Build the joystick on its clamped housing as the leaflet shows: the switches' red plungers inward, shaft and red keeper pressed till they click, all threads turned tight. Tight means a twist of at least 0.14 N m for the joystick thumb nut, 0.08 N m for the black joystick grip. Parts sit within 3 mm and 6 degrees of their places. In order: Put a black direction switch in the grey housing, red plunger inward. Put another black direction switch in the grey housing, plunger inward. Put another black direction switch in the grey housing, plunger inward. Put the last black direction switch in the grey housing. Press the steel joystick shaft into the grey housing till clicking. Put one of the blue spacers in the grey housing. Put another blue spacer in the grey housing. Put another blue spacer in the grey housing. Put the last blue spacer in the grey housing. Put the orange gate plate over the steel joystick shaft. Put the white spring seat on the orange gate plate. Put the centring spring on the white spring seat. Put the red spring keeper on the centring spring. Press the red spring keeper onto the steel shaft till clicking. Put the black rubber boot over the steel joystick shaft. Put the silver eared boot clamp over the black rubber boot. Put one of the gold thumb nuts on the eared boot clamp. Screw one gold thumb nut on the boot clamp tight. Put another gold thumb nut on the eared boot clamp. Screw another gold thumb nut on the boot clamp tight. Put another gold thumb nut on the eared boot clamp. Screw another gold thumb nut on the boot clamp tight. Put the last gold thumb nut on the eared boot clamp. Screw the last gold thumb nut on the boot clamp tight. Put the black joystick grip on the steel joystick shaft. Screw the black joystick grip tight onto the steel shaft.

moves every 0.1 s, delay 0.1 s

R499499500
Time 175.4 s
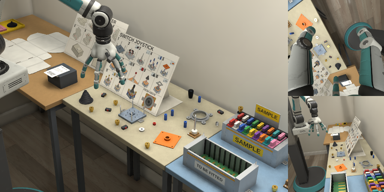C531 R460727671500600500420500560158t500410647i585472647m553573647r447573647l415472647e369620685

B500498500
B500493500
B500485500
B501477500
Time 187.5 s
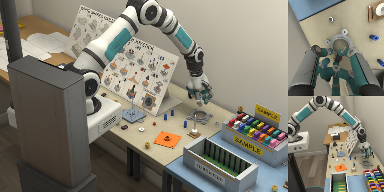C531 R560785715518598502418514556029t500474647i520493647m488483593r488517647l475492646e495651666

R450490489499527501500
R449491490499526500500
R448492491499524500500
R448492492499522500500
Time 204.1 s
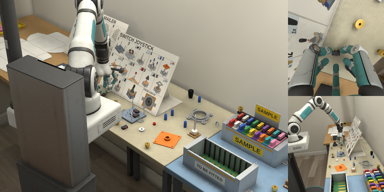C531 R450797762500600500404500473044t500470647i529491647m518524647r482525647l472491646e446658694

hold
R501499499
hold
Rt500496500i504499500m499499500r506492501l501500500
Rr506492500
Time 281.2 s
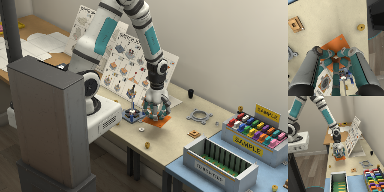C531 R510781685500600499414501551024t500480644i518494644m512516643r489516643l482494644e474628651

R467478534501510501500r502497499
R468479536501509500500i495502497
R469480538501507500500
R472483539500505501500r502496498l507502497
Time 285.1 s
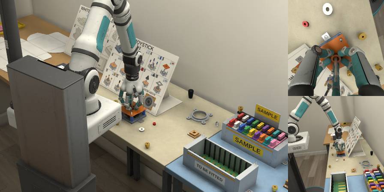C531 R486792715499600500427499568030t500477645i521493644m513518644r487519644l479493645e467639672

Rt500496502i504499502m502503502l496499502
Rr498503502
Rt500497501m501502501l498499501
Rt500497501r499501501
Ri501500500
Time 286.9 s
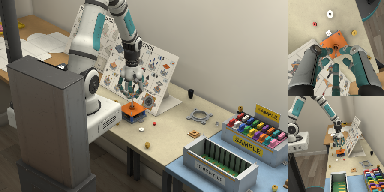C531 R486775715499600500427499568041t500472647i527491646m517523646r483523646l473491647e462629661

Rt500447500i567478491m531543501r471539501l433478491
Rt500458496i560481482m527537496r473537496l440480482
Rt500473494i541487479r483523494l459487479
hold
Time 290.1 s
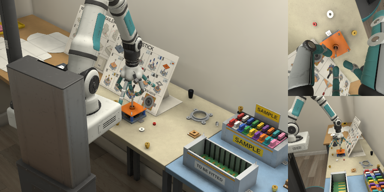C531 R486775715499600500427499568041t500469636i612464629m516522632r484522632l392465633e462629661

Rt500504496
hold
Rt500503499
Rt500503500l498499498
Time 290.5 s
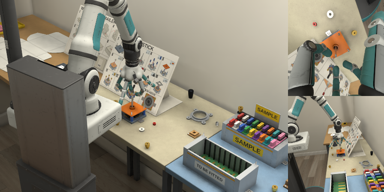C531 R486775715499600500427499568038t500472632i612464630m515522633r485522633l391465633e462629661

Rt500502500
R501497496
R503495492500502500500
R507497483500506500500
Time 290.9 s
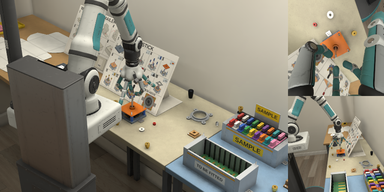C531 R487774714499600500427499569037t500473632i612464630m515522633r485522633l392465634e462628660

R511503472500511500500
R514512465500515499500
R516522462500517499500
R516531463500516499500
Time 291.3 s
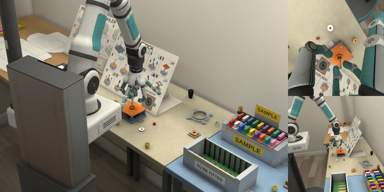C531 R493779700499600500443499582037t500473632i612464631m515522633r485522633l392465634e466628657

R514537465500513499500
R510538471500509500500
R507536479500506500500
R504530487
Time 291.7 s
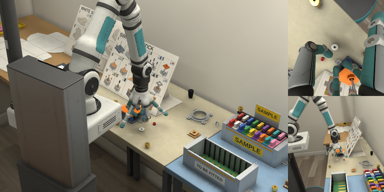C531 R497796688499600500457499590037t500473632i612464631m515522633r485522633l392465634e478636663

R501521494500501499500
R500511498
hold
hold
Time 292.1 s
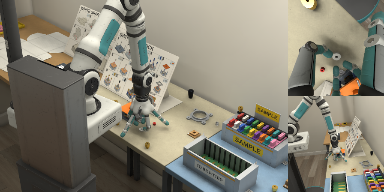C531 R498802687500600500458500591037t500473632i612464631m515522633r485522633l392465634e481641666

hold
R499504499499500500500
R499510499
R499512499
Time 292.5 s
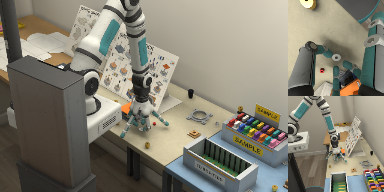C531 R497804687500600499458501591037t500473632i612464631m515522633r485522633l392465634e482643668

R500510499
R500506499
hold
Rl499500499
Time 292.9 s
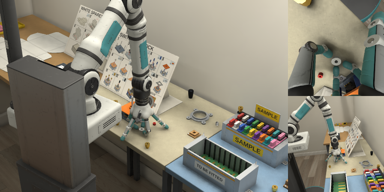C531 R497807687500600500458501591037t500473632i612464631m515521632r485521632l392465634e483645669

hold
Rt500501500m499499500r501499500l494499495
Rt500505500m497496500r503496500l495499495
hold
Rt500504500m498496500r502496500
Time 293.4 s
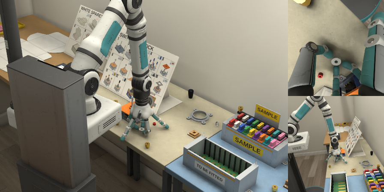C531 R497807687500600500458500591029t500477632i612464631m513519632r487519632l390465632e483645669

Rt500504500m498496500r502496500
Rt500504500m498496500r502496500
Rt500504501m497497501r503497501
Rt500499500m500501500r500501500
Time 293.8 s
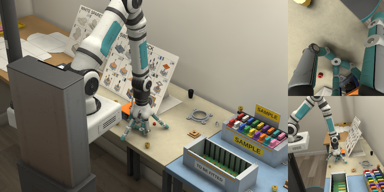C531 R497807687500600500458501591022t500481633i612464631m511515632r489515633l391465633e483645669

Rt500501499i500500499m499499499r501499499l497499497
Rt500502498i497501502m499498498r501498498l500499500
R500499499t500503498i495501504l503501502
R500493499i495501504l504501503
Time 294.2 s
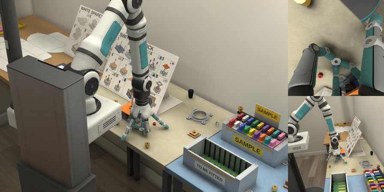C531 R497807687500600499458501591021t500481632i606466635m511515632r489515632l392465633e483645669

R499483501m498498499r502498499l505502504
R497469506i499500501l506502505
R494458511l506502504
R490455518l504501503
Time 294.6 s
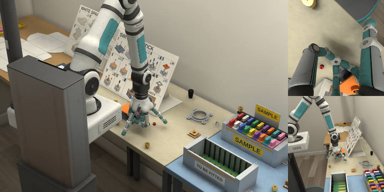C531 R497797689500600499458501591021t500481632i602467639m511515632r489515632l397467638e479639666

R485457525500501500500
R482461532l502501501
R482466537500501501500i499500500l501500500
R486474541501501501500
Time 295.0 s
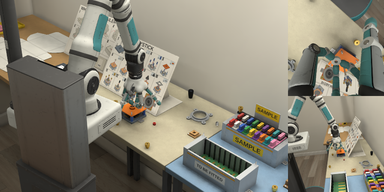C531 R489778703501600499459501591021t500481632i602467638m511515632r489515632l402468641e464628658

R492483540l502501501
R496498525i496502502l504501502
R498509509i494502504
R499508500i494502504r501497498l504501502
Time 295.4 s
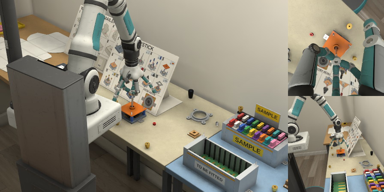C531 R486776715500600500459500591021t500481632i598468640m511515632r489515632l404469642e462630662

Ri495502503
hold
hold
R501501499
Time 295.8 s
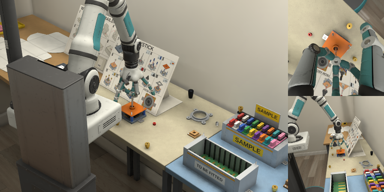C531 R486776715500600500459500591021t500481632i593470643m511515632r489514632l407469643e462630662

R502503500499501500500
R501504500
R500505499
R500506498
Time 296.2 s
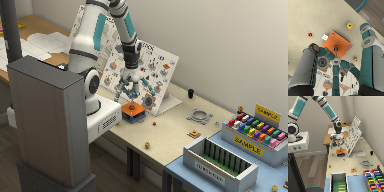C531 R486779716500600499460501592021t500481632i593470643m511515632r489514632l407469643e463631664

R500509498
R500514498
R501517499
R501513499
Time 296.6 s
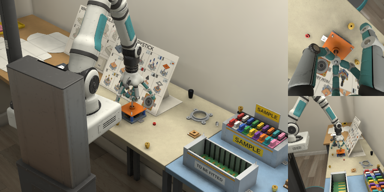C531 R486785716500600499460501592021t500481632i593470643m511515632r489514632l407469643e465635668

R500507499
R500505499
R500505499
hold
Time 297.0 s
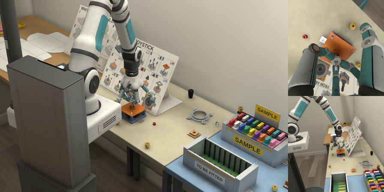C531 R486788716500600499460501592021t500481632i593470643m511515632r489514632l407469643e465636670

hold
hold
R500504498
R500508498
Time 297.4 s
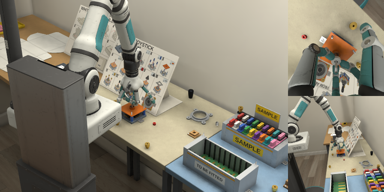C531 R486789716500600499460501592021t500481632i593470643m511515632r489514632l407469643e466637671

R500510499t500502499m499497498r502498499
R500509499
R500506499
R500503498
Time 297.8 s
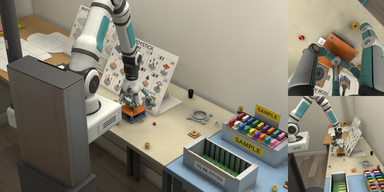C531 R486793716500600499460501592021t500481632i593470643m511514632r489515632l407469643e467640673

R500501499
hold
hold
Rt500502499m499499499r501498499
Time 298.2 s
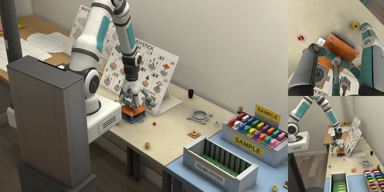C531 R486793716500600499460501592021t500481632i593470643m511514632r489515632l407469643e467640674

Rt500501500r500499500
Rt500499500m500501500r500501500
hold
Rt500499500m501501500r499501500
